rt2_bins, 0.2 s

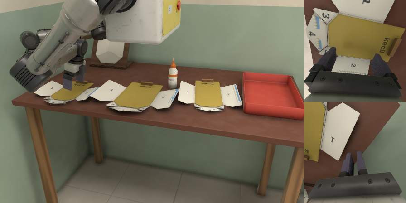R 583 -90 65, 0 0 -100, 78 63 0, 13. L 384 -91 56, 21 0 -98, 1 -100 0, 94. Base. Camera -296 924 516, 26 -86 -43, -96 -29 0

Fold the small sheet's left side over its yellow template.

0 131 129 122 126 129 132 221 128 128 127 128 128 128 0 128 128 128
